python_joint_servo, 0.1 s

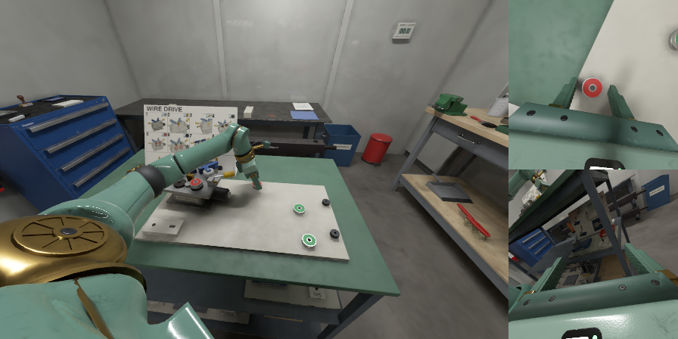R joints -16 31 -8 74 -53 74 -144, 305 -259 666, 60 79 -7, 76 -60 -26, 110. L joints 55 56 -37 88 -138 101 -55, 564 380 890, 25 -22 -94, -67 -74 0, 56. Torso joints 274. Base. Head 40 36. Camera 159 56 1325, 62 52 -59, 64 -77 0
right.servo_j([-0.281, 0.550, -0.145, 1.291, -0.933, 1.285, -2.511])
right.gripper.move(0.110)
left.servo_j([0.968, 0.979, -0.640, 1.543, -2.409, 1.769, -0.953])
left.gripper.move(0.056)
torso.move(0.274)
base.move(0.000, 0.000, 0.000)
head.move(0.699, 0.629)

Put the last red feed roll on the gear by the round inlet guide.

left.servo_j([0.947, 0.974, -0.638, 1.539, -2.408, 1.744, -0.947])
head.move(0.697, 0.629)
